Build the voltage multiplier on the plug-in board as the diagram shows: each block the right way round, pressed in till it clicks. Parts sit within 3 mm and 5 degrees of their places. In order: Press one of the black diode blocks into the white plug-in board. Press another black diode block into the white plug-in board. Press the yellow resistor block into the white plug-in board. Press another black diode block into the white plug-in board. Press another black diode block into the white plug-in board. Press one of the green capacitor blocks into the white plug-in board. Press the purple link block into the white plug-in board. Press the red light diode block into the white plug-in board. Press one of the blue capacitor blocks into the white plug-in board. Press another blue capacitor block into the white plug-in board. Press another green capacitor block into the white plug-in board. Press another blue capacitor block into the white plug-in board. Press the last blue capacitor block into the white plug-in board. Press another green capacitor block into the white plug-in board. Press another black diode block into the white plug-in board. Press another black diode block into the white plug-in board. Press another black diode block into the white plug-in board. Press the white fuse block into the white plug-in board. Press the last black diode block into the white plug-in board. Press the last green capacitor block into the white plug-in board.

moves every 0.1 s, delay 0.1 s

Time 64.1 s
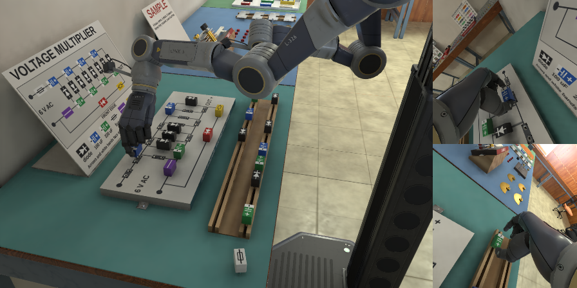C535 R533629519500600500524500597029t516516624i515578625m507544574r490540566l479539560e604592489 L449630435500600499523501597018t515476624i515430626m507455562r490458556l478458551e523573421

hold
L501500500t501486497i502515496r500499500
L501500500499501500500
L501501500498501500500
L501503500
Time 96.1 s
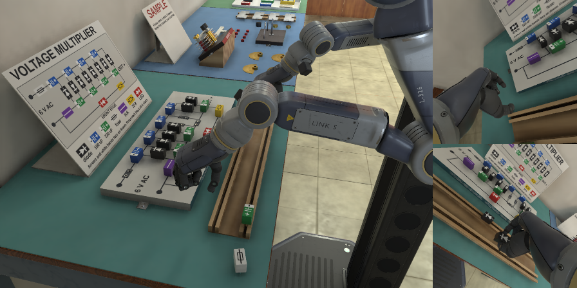C535 R533624473501600500401501510006t515531624i516561625m506544569r490540561l479540555e633579500 L492624389500600501600500494029t515483624i515423625m506456574r490460566l479460559e591587372

R453494512500466500500 L528503453500495500500
R452497512500465500500m500500497r500501497l500501498 L527506455500495500500
R450499513500464500500 L526509457500495500500
R449499513500462500500m500500497l500501498 L524511460500496500500
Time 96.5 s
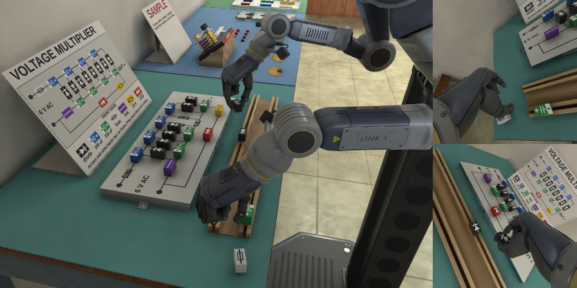C535 R512622479501600501408502460006t515531624i516561625m506544566r490541558l479540553e612590496 L504626368500600500600500502029t515483624i515423625m506456574r490460566l478461560e606577367

R448499513499462501500 L519510469500496500500
R447499513499462501500m500501498r499501499l500501499 L513507480
R450503513500464501500 L507504490
R456509512500468501500
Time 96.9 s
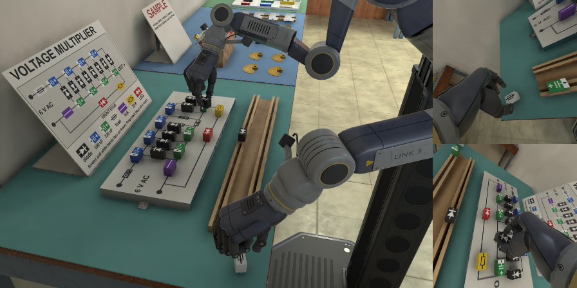C535 R489623484501600500445500416006t515531624i516561625m506544563r490542557l478541551e573592485 L511630356500600500600500506029t515483624i515423625m506456574r490460566l478461560e614569364

R468514510500476501500
R480515506501484501500
R491512503501492501500
R498507501
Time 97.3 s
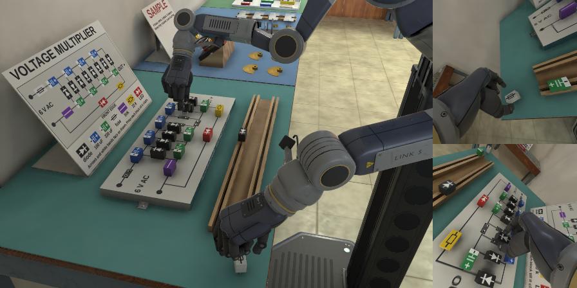C535 R476629488501600500475500403007t515531624i516561625m506545563r490542556l478542551e550583489 L511630356500600500600500506029t515483624i515423625m506456574r490460566l478461560e614569363

R501504500500500501500
hold
hold
Rt502512497r500501499
